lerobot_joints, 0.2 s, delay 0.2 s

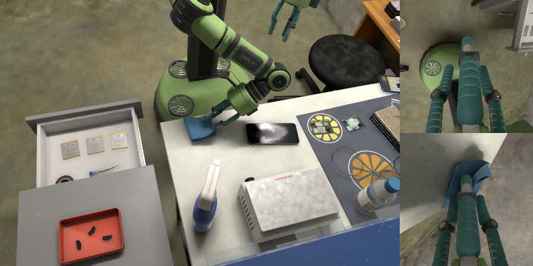R joints 95 2 -121 66 77 -109 4, 547 -180 287, 8 -80 -59, 81 -29 51, 31. L joints 107 51 -83 141 93 -77 123, 363 84 414, 30 -30 -90, 44 -80 41, 46. Torso joints 560. Camera 1010 -369 1051, -48 17 -86, 25 97 5
{"right_j1.pos": 94.5, "right_j2.pos": 1.8, "right_j3.pos": -121.2, "right_j4.pos": 65.8, "right_j5.pos": 77.3, "right_j6.pos": -108.9, "right_j7.pos": 4.1, "right_grip.pos": 31, "left_j1.pos": 106.6, "left_j2.pos": 51.2, "left_j3.pos": -83.3, "left_j4.pos": 140.7, "left_j5.pos": 93.3, "left_j6.pos": -76.7, "left_j7.pos": 122.5, "left_grip.pos": 45, "t1.pos": 559.9}

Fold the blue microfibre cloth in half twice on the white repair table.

{"right_j1.pos": 94.8, "right_j2.pos": 1.6, "right_j3.pos": -120.4, "right_j4.pos": 67.2, "right_j5.pos": 78.0, "right_j6.pos": -109.8, "right_j7.pos": 5.5, "right_grip.pos": 31, "left_j1.pos": 106.6, "left_j2.pos": 51.2, "left_j3.pos": -83.3, "left_j4.pos": 140.6, "left_j5.pos": 93.4, "left_j6.pos": -76.7, "left_j7.pos": 122.5, "left_grip.pos": 45, "t1.pos": 559.9}
